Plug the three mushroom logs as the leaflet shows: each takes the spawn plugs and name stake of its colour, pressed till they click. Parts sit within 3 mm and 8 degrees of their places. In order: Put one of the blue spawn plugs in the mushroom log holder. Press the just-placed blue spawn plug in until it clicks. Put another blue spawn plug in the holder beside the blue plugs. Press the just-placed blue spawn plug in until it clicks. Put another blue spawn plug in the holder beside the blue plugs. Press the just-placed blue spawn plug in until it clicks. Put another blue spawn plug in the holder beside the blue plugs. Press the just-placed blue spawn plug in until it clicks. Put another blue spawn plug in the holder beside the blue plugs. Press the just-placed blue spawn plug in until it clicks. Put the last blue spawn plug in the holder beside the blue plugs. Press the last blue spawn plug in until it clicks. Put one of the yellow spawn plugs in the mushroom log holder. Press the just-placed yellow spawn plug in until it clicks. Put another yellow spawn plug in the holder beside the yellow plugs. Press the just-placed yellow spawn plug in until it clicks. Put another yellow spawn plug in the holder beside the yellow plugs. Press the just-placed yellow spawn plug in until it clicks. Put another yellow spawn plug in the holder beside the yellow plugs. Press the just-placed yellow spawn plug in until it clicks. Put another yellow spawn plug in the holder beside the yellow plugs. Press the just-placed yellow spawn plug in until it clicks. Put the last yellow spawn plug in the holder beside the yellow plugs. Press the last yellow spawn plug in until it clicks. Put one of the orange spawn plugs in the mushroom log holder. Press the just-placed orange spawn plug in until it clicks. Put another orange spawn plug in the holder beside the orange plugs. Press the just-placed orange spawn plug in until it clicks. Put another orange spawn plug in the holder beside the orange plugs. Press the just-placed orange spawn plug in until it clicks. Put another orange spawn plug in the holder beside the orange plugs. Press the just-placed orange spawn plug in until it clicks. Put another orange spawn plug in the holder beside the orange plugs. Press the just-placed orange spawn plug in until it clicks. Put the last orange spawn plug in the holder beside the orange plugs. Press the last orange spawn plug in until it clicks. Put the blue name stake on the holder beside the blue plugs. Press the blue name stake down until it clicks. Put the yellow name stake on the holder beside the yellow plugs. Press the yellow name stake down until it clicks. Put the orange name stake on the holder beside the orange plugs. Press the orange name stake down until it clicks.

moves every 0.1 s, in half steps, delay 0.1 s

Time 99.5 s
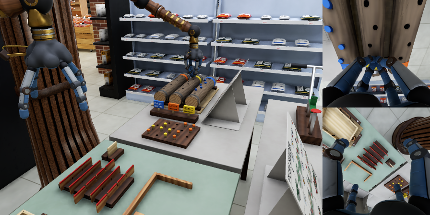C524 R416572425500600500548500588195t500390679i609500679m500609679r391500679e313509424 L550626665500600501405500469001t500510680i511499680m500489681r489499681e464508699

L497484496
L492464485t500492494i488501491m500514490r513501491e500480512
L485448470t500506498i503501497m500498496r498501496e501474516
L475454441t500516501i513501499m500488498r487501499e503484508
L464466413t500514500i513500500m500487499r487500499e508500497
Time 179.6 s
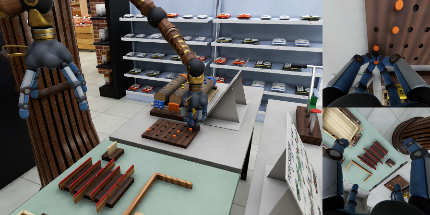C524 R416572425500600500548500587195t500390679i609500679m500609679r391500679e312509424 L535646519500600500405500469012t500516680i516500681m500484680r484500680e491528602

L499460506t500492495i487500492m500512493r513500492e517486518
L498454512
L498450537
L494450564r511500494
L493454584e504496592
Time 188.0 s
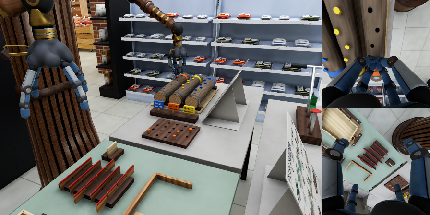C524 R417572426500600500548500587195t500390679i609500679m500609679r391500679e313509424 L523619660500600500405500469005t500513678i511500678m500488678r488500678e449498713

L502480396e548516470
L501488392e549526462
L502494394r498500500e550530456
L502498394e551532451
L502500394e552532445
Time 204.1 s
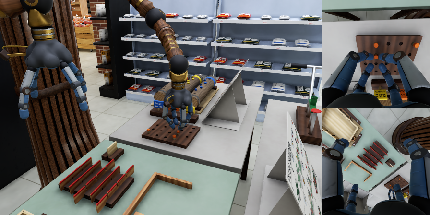C524 R416572425500600500548500588195t500390679i609500679m500609679r391500679e312509424 L514639504500600501405500469029t500524679i524500679m500476679r476500679e489530597

hold
hold
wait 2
L501500504
hold
L501498504
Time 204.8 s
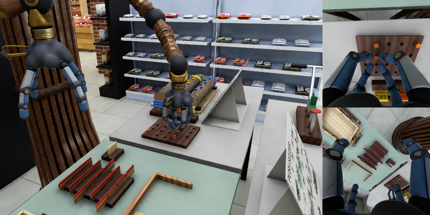C524 R416572425500600500548500587195t500390679i609500679m500609679r391500679e312509424 L515639504500600500405500469029t500524679i524500679m500476679r476500679e489530598

hold
hold
L499510504t500499500m500501500
L499522504t500496498i495500498m500506497r504500498
L499528504t500499500i499500500m500501500r501500500
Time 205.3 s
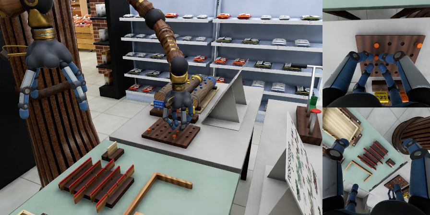C524 R416572425500600500548500587195t500390679i609500679m500609679r391500679e312509424 L515641504500600500405500469028t500524679i524500679m500476679r476500679e488530598

L499528504t500498500i498500500m500502500r502500500
L499520504t500497501i497500501m500503501r503500501
L498510502t500495500
Lt500495500i495500500m500505500r504500500
Lt500495500i495500500m500505500r505500500
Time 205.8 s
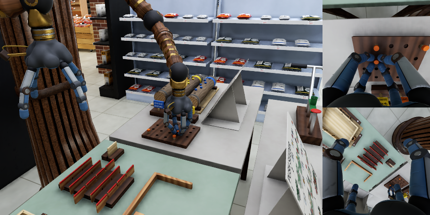C524 R416572425500600500548500587195t500390679i609500679m500609679r391500679e312509424 L515646504500600500405500469016t500518679i519500679m500482679r481500679e486532595

L501498504t500495500i495500500m500505500r505500500
Lt500495500i495500500m500506500r505500500
Lt500500499i494500500m500500499r501500500
L498500502t500496497i495500497m500506496r505500497
L498492502t500493495i491500494m500511493r509500494
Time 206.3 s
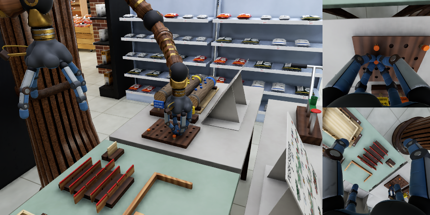C524 R416572425500600500548500587195t500390679i609500679m500609679r391500679e312509424 L515646504500600500405500469012t500516679i515500680m500484680r484500680e486532595

L498478502e511490504
L501464506t500493497m500510495e516488512
L499456508t500494497r508500496e515490518
L498452527t500493497e516494536
L498450553i490500494m500511494r510500495e514498563
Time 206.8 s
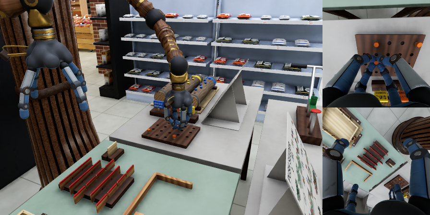C524 R416572425500600500548500588195t500390679i609500679m500609679r391500679e312509424 L515638505501600500405500469010t500515679i515500679m500485679r484500678e489530599

L500450579t500492496i489500494m500512494r511500494e511500585
L499454595t500491495i488500493m500513493e505500596
L500458601e501500599
L500464603e497496598
L498466606r512500494e493492596
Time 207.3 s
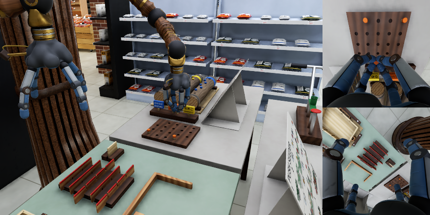C524 R416572425500600500548500587195t500390679i609500679m500609679r391500679e312509424 L514625530501600499405501469010t500514679i514500679m500485679r485500678e490531630

L498468606e489488595
L498472606e486488593
L499476608e484484592
L499478609e480478590
L499480609e476476589
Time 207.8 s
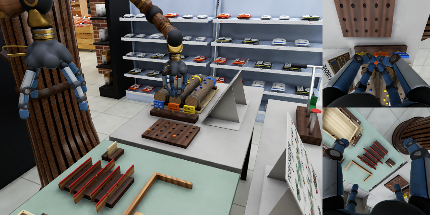C524 R416572425500600500548500587195t500390679i609500679m500609679r391500679e312509424 L514618556501600499405501469010t500514679i514500679m500485679r485500679e486528652

L499484611e473474587
L499488611e471472586
L501490609e468468582
L499492609e466466578
L499492609e462464577
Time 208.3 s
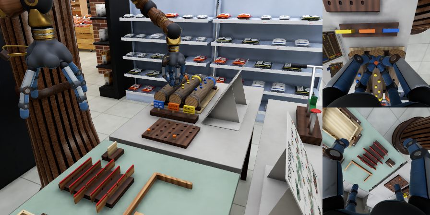C524 R416572425500600500548500587195t500390679i609500679m500609679r391500679e312509424 L513614588501600500405501469010t500514679i514500679m500485679r485500679e474519682

L499492609e459462573
L499494609e456462568
L497496608e455460564
L497500608
L499502608
